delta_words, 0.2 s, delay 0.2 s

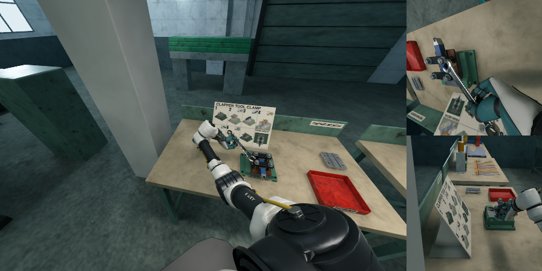R 198 544 596, 88 14 46, -1 96 -27, 0, tips 21 45 121, 23 62 124, 4 54 120, -10 40 66, -21 39 59. Base. Camera 1568, 0 65 76, 100 0 0

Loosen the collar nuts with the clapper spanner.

R right 4 down 2 near 4 tipnear 3 ccw 1 tipleft 2t499525486i498486495m500492496l500500500 B500500500
